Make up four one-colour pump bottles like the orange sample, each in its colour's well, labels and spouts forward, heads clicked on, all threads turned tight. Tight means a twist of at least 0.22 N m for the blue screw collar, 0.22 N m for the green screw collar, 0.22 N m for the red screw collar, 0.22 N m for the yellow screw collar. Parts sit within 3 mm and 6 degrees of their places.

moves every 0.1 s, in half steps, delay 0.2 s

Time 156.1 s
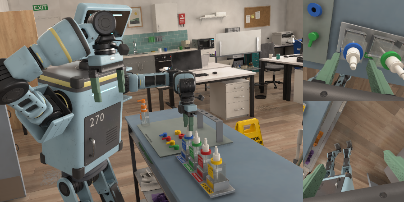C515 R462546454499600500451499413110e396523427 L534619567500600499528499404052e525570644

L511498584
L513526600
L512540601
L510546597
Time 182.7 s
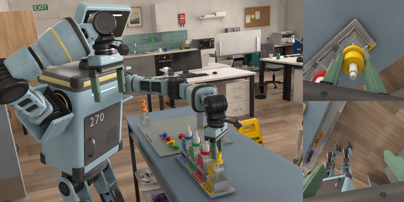C515 R462546454499600500451499413110e396523427 L552626499500600500431500428037e522568570

hold
hold
hold
L501500499500456500510
L501500499500412500500
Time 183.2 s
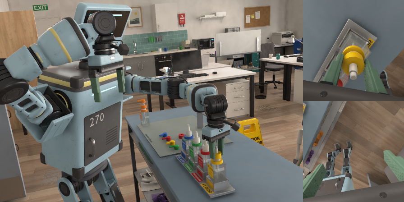C515 R462546454499600500451499413110e396523427 L552626499500600500418500442037e522568570

L499500499500394500500
L497500500500392500500
L500500500500394500500
L501502501500394500500
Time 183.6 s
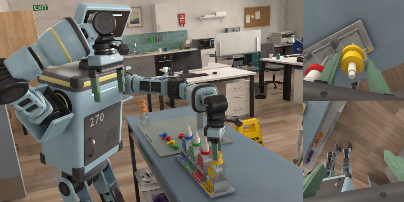C515 R462546454499600500451499413110e396523427 L552625498500600500468500405047e522568569

L500502500500394500500
L500500500501394499500
L500498500501392499500
L500500500499394499500
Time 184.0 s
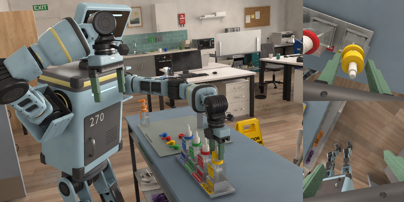C515 R462546454499600500451499413110e396523427 L552626499500600500546500411047e522569569

L500500500499394499500
L500500500500394500500
L500500500500394500500
L500500500500392500500
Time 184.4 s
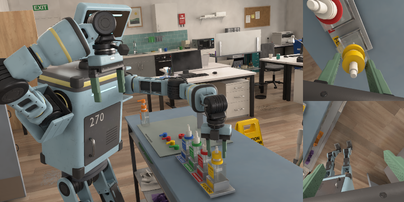C515 R462546454499600500451499413110e396523427 L552626499500600500596500472047e522569570

L500500500500392500500
L500500500500394500500
L500502500500394500500
L500500500501392499500
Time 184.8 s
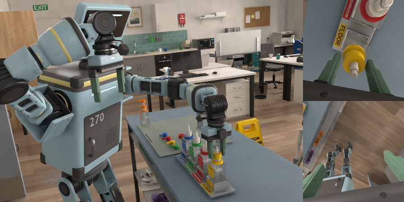C515 R462546454499600500451499413110e396523427 L552626499500600500587500550047e522569570

L500500500501392499500
L500500500500402500500
L500500500500440500500
L500500500500478500500
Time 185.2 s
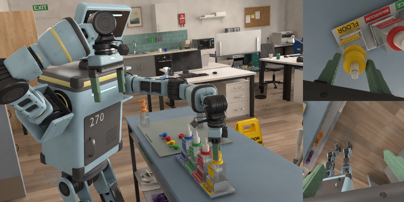C515 R462546454499600500451499413110e396523427 L552626499500600500524500597047e522569570

hold
hold
hold
L500500500500518500483
L500500500500538500500
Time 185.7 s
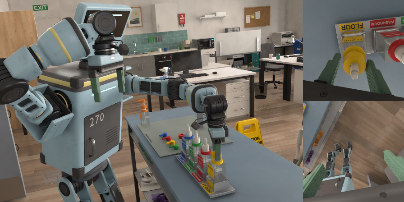C515 R462546454499600500451499413110e396523427 L552626499500600500506500600047e522570570

L501500501500566500500
L500500503500590500500
L499500501500598500500
L500500500500600500500
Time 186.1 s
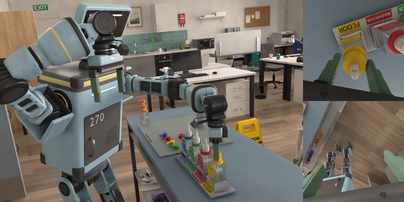C515 R462546454499600500451499413110e396523427 L552626499500600500535500594047e522569570

L500500500500602500500
L499500499499602501500
L499500499499602501500
L499500499500602500504
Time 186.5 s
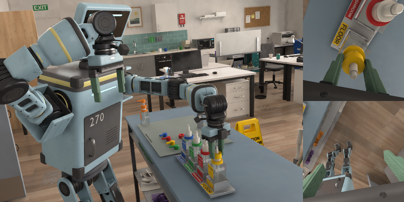C515 R462546454499600500451499413110e396523427 L552626499501600500593499536037e523569570

L499500499500602500500
L500500500500602503500
L500502500500602503500
L500502500500596500500
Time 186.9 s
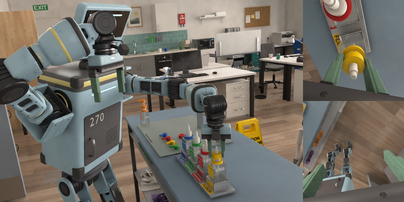C515 R462546454499600500451499413110e396523427 L552626499501600500595499470037e523569570

L499500499500566500500
L500500500500534500500
L500500500500518500500
L500500500499516501500
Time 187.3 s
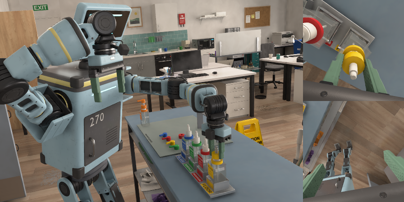C515 R462546454499600500451499413110e396523427 L552626499501600500557500418037e523569570

L500500500500516500500
L500500500500516500500
L500500500500516500500
L500500500500516500500
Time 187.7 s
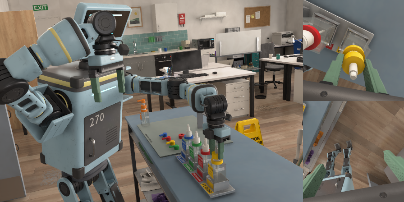C515 R462546454499600500451499413110e396523427 L552626499500600500546500411037e523569570

L500500500500516500500
L500500500500516500500
L500500500500516500500
L500500500500516500500
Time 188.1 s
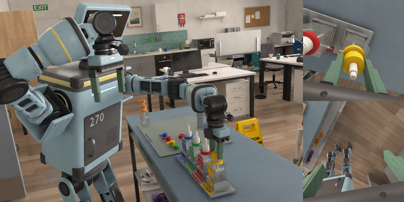C515 R462546454499600500451499413110e396523427 L552626499500600500534500406037e523569570

L500500500500516500500
L500500500500516500500
L500500500500516500500
L500500500500516500500
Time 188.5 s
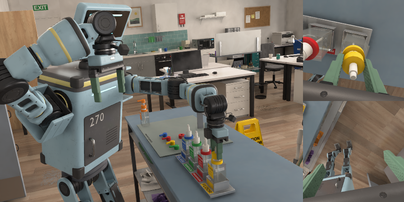C515 R462546454499600500451499413110e396523427 L552626499500600500523500403037e523569570

L500500500500516500500
L500500500500516500500
L500500500500518500500
L500500500500522500500
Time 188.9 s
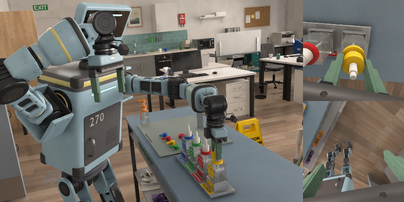C515 R462546454499600500451499413110e396523427 L552626499500600500511500401037e523569570

L500500500500524500500
L500500500500524500500
L500500500500522500500
L500500500500522500500
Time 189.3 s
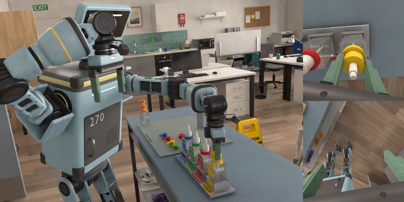C515 R462546454499600500451499413110e396523427 L552626499500600500495500400037e523569570

L500500500500524500500
L500500500500524500500
L500500500500522500500
L500500500500524500500
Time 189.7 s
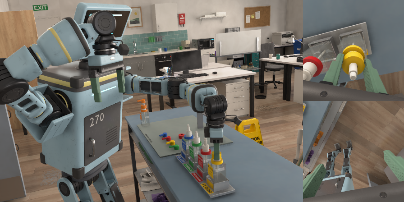C515 R462546454499600500451499413110e396523427 L552626499500600500478500403037e523569570

L500500500500524500500
L499500499500524500500
L499500499500520500500
L500500500500514500500
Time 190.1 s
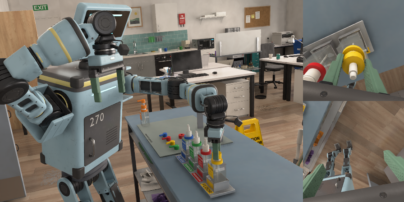C515 R462546454499600500451499413110e396523427 L552626499500600500462500407038e523569570

L500500500500510500500
L500500500500508500500
L500500500500508500500
L500500500500510500500
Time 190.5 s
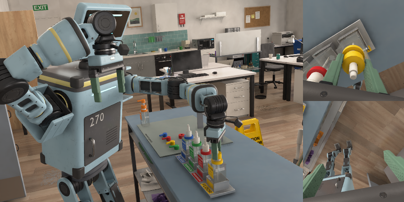C515 R462546454499600500451499413110e396523427 L552626499500600500453500412038e523569570

L500500500500516500500
L500500500500522500500
L500500500500524500500
L500500500500524500500
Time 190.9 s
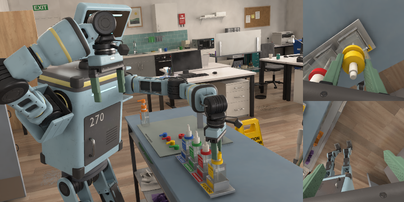C515 R462546454499600500451499413110e396523427 L552626499500600500447500415038e523569570

L500500500500524500500
L499500499500524500500
L499500499500526500500
L499500499500524500500
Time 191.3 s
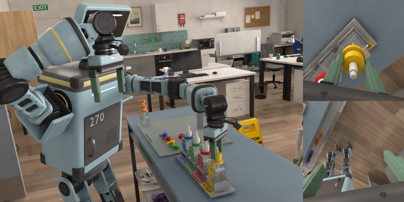C515 R462546454499600500451499413110e396523427 L552626499500600500433500426036e523569570

L500500500500494500500
hold
hold
hold
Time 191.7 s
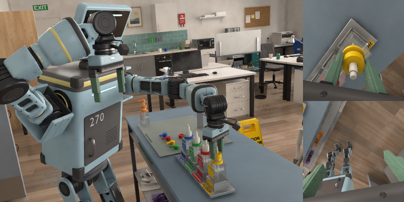C515 R462546454499600500451499413110e396523427 L552626499500600500427500432037e523569570

hold
L500500500500500500515
hold
hold
hold
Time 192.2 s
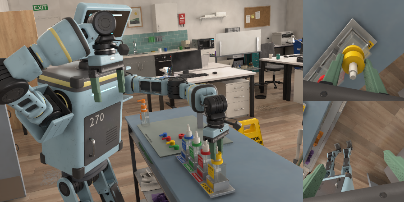C515 R462546454499600500451499413110e396523427 L552626499500600500428500430045e523569570

L500498500
L500486500
L500470500
L501444501
L501424508500498500500
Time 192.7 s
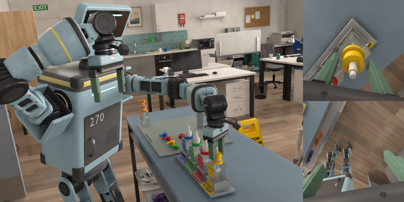C515 R462546454499600500451499413110e396523427 L552625499500600500428500430052e523568570

L499426537500490500500
L500446567500484500500
L500474591500480500500
L498502602501478501500
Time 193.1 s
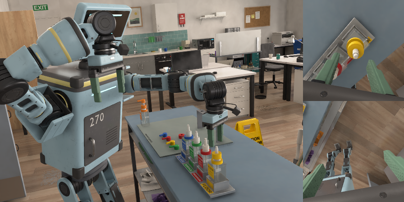C515 R461546453499600500451499413110e396523427 L552611502501600500431500428052e525561574

L498520605500478503500
L498528605500478503500
L498532605500478500500
L497536604500478500500
